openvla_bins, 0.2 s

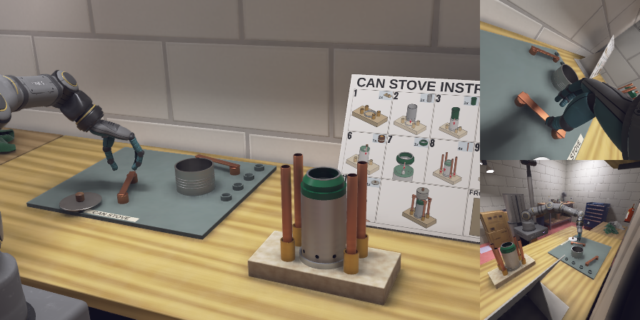R -258 10 1385, 10 93 36, 99 -9 -5, 33, tips 13 17 105, 18 62 106, 3 62 105. Base. Camera 573, -5 -93 -36

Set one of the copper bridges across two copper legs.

128 128 128 128 128 128 102 128 128 128 128 128 128 128 128 128 128 128 128
